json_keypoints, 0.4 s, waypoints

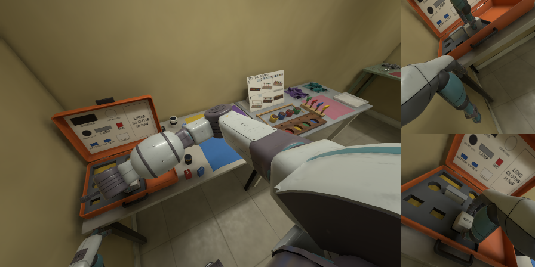R 571 100 878, 1 -1 -100, 99 -13 1, 41, tips 21 27 153, 30 88 155, 6 89 154. L 368 258 804, 0 1 -100, -99 12 0, 119, tips 21 14 152, 30 -130 154, 6 -130 154. Base. Head -32 45. Camera 132 -43 1523, 60 -38 -71, -53 -85 0
{"right": {"points": [570.3, 101.2, 998.2, 540.7, 104.4, 878.0, 601.1, 96.2, 878.4], "thumb": [21.4, 27.3, 153.1], "index": [30.3, 88.2, 154.6], "middle": [5.7, 89.1, 154.5]}, "left": {"points": [368.0, 257.2, 923.6, 299.1, 266.1, 803.5, 437.2, 249.7, 803.6], "thumb": [21.4, 13.5, 151.9], "index": [30.0, -129.6, 153.6], "middle": [5.8, -130.1, 154.5]}, "base": [0.0, 0.0, 0.000], "head": [-0.560, 0.786]}

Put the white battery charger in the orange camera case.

{"right": {"points": [569.8, 101.7, 988.7, 547.5, 104.0, 868.5, 593.4, 97.7, 868.8], "thumb": [22.3, 43.2, 150.2], "index": [29.8, 78.2, 152.6], "middle": [6.0, 83.7, 153.1]}, "left": {"points": [367.9, 257.3, 923.5, 299.0, 266.1, 803.5, 437.0, 249.7, 803.5]}}
